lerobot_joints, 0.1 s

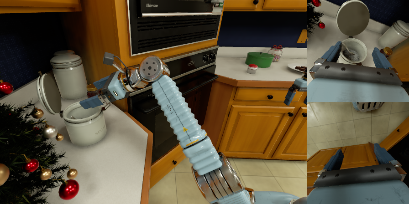R joints -22 10 2 67 -20 110 18, 424 -202 926, 0 0 -100, 0 100 0, 94. L joints -27 -23 -34 59 -85 75 -136, 180 738 1097, 15 90 -40, 98 -9 16, 94. Torso joints 245. Camera -270 540 1335, 86 0 -51, 0 -100 0
{"right_j1.pos": -21.8, "right_j2.pos": 10.1, "right_j3.pos": 2.3, "right_j4.pos": 67.1, "right_j5.pos": -19.9, "right_j6.pos": 110.2, "right_j7.pos": 18.4, "right_grip.pos": 100, "left_j1.pos": -27.2, "left_j2.pos": -23.0, "left_j3.pos": -34.1, "left_j4.pos": 59.2, "left_j5.pos": -85.0, "left_j6.pos": 75.0, "left_j7.pos": -135.9, "left_grip.pos": 100, "t1.pos": 245.0}

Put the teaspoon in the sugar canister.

{"right_j1.pos": -21.8, "right_j2.pos": 10.1, "right_j3.pos": 2.3, "right_j4.pos": 67.2, "right_j5.pos": -19.9, "right_j6.pos": 110.1, "right_j7.pos": 18.4, "right_grip.pos": 100, "left_j1.pos": -20.3, "left_j2.pos": -27.4, "left_j3.pos": -22.3, "left_j4.pos": 69.6, "left_j5.pos": -91.8, "left_j6.pos": 75.7, "left_j7.pos": -129.7, "left_grip.pos": 100, "t1.pos": 245.3}
